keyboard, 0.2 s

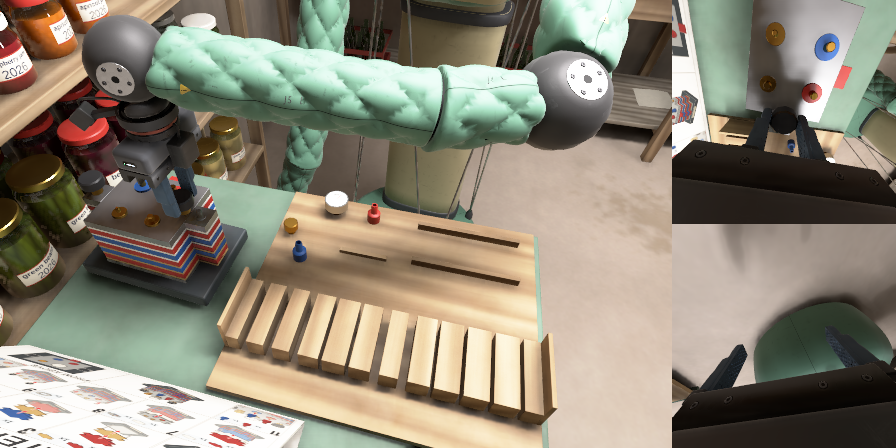R -107 1243 957, 45 87 20, -10 -18 98, 110. L -225 443 453, 0 100 0, 32 0 95, 34. Base. Camera 1441, 0 74 67, 100 1 0

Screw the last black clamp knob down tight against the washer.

L> f2 x34
